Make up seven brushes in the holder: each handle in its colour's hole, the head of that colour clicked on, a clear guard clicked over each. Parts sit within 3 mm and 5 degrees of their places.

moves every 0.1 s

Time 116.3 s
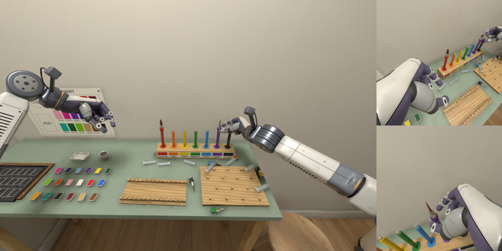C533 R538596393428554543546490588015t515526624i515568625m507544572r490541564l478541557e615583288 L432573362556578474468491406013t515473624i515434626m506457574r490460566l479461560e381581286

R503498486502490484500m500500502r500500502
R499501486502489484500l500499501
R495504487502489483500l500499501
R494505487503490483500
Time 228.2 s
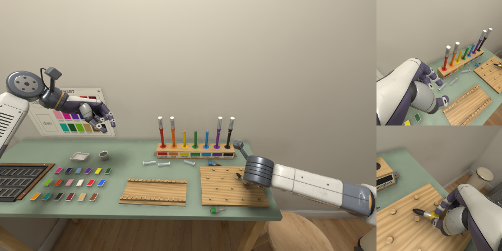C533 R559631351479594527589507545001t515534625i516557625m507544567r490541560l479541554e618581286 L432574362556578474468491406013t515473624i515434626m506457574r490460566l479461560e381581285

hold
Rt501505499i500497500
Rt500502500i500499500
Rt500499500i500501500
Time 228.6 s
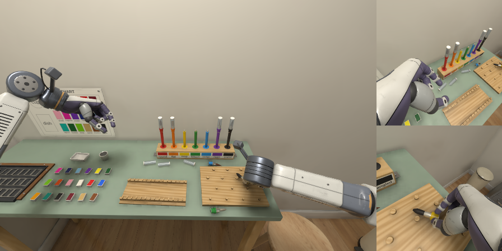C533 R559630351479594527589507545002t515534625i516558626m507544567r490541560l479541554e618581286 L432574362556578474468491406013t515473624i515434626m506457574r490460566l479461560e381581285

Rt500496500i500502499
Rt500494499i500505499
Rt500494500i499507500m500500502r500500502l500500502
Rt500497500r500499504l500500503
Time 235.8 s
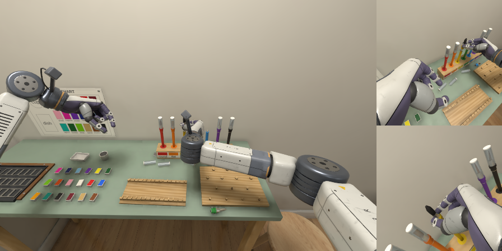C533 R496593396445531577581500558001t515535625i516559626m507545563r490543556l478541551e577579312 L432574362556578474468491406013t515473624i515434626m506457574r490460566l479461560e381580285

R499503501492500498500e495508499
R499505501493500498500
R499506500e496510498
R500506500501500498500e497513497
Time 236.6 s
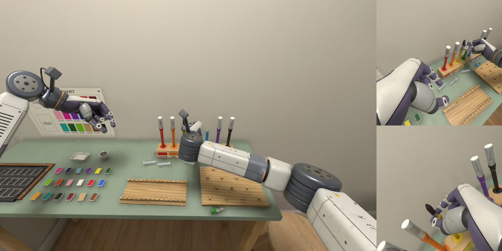C533 R496595396447538575581500558001t517536624i516559626m507545564r490543557l478541552e575585311 L432573362556578474468492406013t515473624i515434626m506457574r490460566l479461560e381580286

R500503501t499513495i502486495r500500499l500500499
Rt499514495i502484495m500500499
R501502500502500500500t500517494i503482494
R501501500505500500500i503482493e501508497
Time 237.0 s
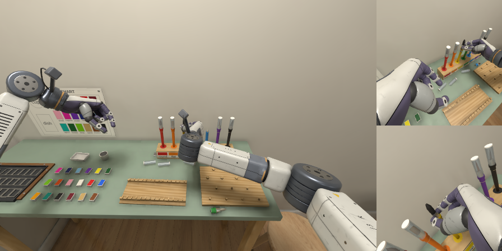C533 R496596396446537576582499558001t517536624i516559626m507545563r490543556l478541551e575585311 L432573362556578474468492406013t515473624i515434626m506457574r490460566l479461560e381580286

R501501500505500499500e500511496
R501502500504500498500t499517494
R500506500503500496500t499514495i503485494e497511496
R499510500504500495500t498512496i502487496e496514495
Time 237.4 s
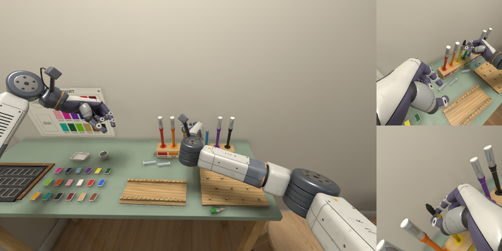C533 R496596396447534578581494558001t517536624i516558626m507545563r490543556l478541551e574589309 L432573362556578474468491406013t515473624i515434626m506457574r490460566l479461560e381580286

R499511499503500496500t499514495i503485495e498512495
R500509500501500497500t499516494i503483494
Rt498517494i503482493
Rt497516494i502481493
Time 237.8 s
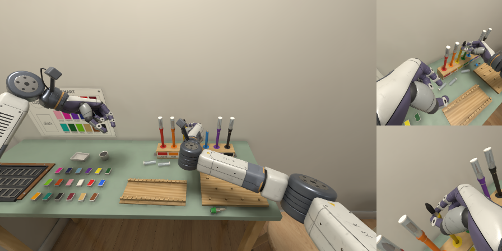C533 R496597396449533579581488557000t519537624i518559626m507545563r490543556l478541551e574592308 L432573362556578474468492406013t515473624i515434626m506457574r490460566l479461560e381581286

hold
hold
R499510502496500500500
R499513502493501499500
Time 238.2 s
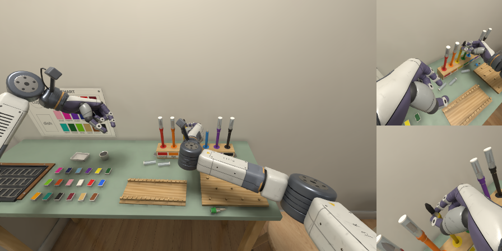C533 R496597396449534579581489557000t519537624i518559627m507545563r490543556l478541551e573592309 L432573362556579474468492406013t515473624i515434626m506457574r490460566l479461560e381581286

R499516502496501496500
R499518501500500494500
hold
Rt497515495i501480492
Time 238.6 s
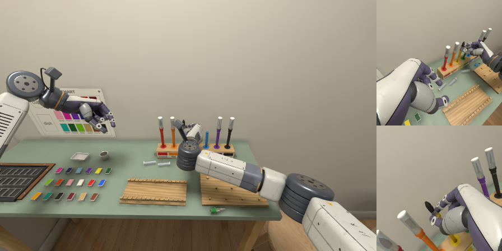C533 R496599396451537579581485557000t521537624i519560627m507545563r490543556l478541551e573592309 L432573362556579474468492406013t515473624i515434626m506457574r490460566l479461560e381581286

R501511502496501501500
R501507503494500504500
hold
R501507502
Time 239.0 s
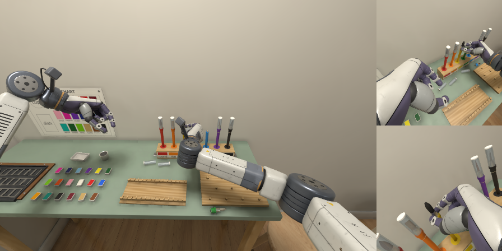C533 R496598396449538578581490558000t521537624i519559627m507545563r490543556l478541551e573592309 L432573362556578474468492406013t515473624i515434626m506457574r490460566l479461560e381581286

hold
hold
hold
R501503502496501503500
R501500502494501505500t498512496i500484494
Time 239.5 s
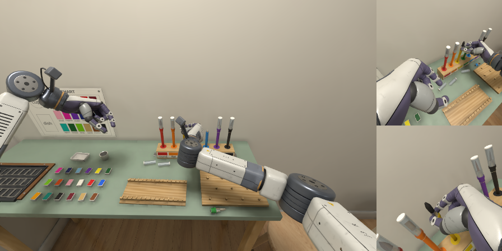C533 R496598396449538577581492558000t520537624i519559627m507545563r490543556l478541551e573592309 L432573362556578474468492406013t515473624i515434626m506457574r490460566l479461560e381581286

R500500501496500504500t500504499i500495499
Rt501499500i500501500
R500501500t502497500i501503500
Rt501495500i500505500
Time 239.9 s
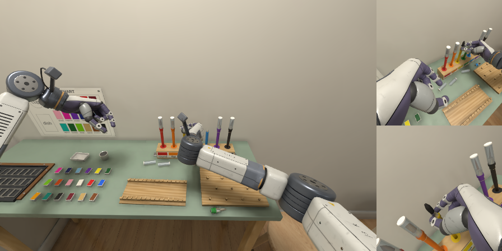C533 R496598396448539576582497558003t520534624i519561627m507545563r490543556l478541551e573592308 L432573362556578474468492406013t515473624i515434626m506457574r490460566l479461560e381580286

Rt498490500i499509499m500499505r500500503l501499504
Rt496493500i497506499m500498507r500499504l500499503
Rt496496500i497502499m500498507r500498507l501498506
R501500499499500500500t497500500m499500506l500500503
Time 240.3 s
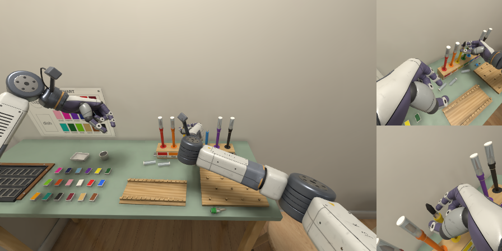C533 R496598396448539576582497558014t517526624i516568626m507543570r490541561l478540555e573592308 L432573362556578474468491406013t515473624i515434626m506457574r490460566l479461560e381580286

R505499494497501500500i499498500r500501503l500500503
R510499487494502499500r500500502l500500502e509496500
R516501479490503498500m500501502r500500502e514495499
R521502474487504497500r500499502e517495497
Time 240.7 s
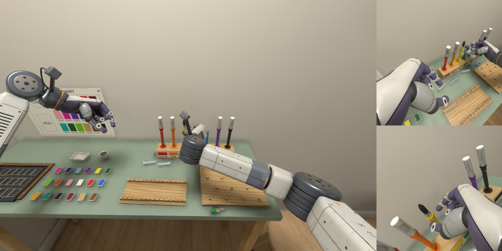C533 R500598391450546574583501556013t516527624i516567626m506543573r490541565l478540558e577590308 L432573362556578474468491406013t515473624i515434626m506457574r490460566l479461560e381580286

R525506474485504497500m500500501l501500501e518498495
R527511476485504497500e518500494
R527517479485504497500e517501494
R527520483485505497500
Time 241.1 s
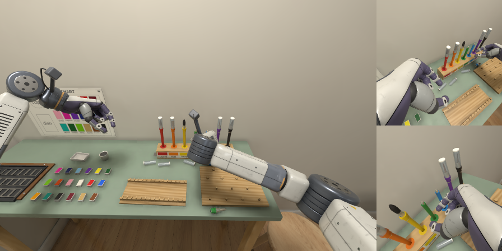C533 R511603381456562565586508550013t516527624i516566626m506543574r490540566l479540559e584590306 L432574362556578474468492406013t515473624i515434626m506457574r490460566l479461560e381581286

R526525487485505497500
R523528490485504497500
R519530494485504497500
R515531496485504497500e500504498
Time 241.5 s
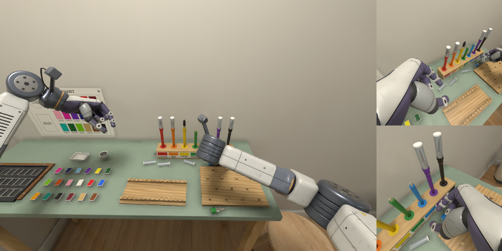C533 R521615376463577553590514542013t516527624i516566626m506543574r490541566l479540559e587593303 L432573362556578474468492406013t515473624i515434626m506457574r490460566l479461560e381580286

R508526499487504497500e495501502
R503518500489503497500
R500509500493502498500
R500503500
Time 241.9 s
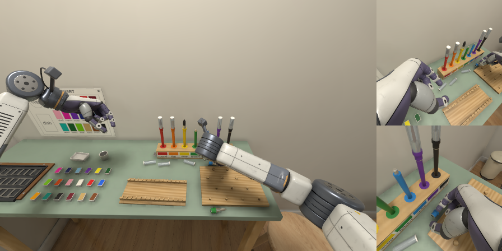C533 R523623375468585542592517535013t516527624i516566626m506543574r490541566l479540559e585593304 L432573362556578474468491406013t515473624i515434626m506457574r490460566l479461560e381580285

hold
hold
hold
hold
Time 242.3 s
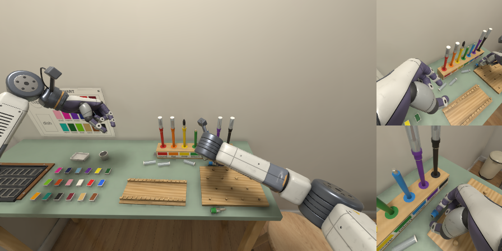C533 R523623375468585541592517535013t516527624i516566626m506543574r490541566l479540559e585593304 L432573362556578474468491406013t515473624i515434626m506457574r490460566l479461560e381580286

hold
hold
R500506501
R500513501
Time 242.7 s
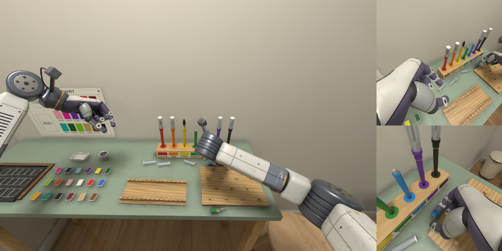C533 R523624375468585542592517535013t516527624i516566626m506543574r490540566l479540559e585593304 L432573362556578474468492406013t515473624i515434626m506457574r490460566l479461560e381580286

R500516501
R500515501
R500513500
R500510500
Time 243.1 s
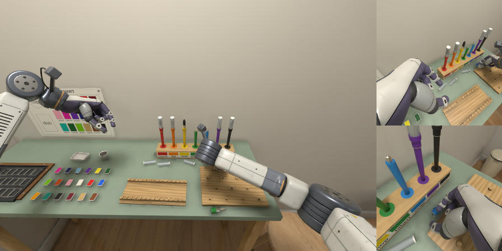C533 R523630375468585542592517535013t516527624i516566626m506543574r490541566l479540559e584596303 L432573362556578474468491406013t515473624i515434626m506457574r490460566l479461560e381580286

R500504505
R500503510i499503500
R501502513
R502503514i498505501
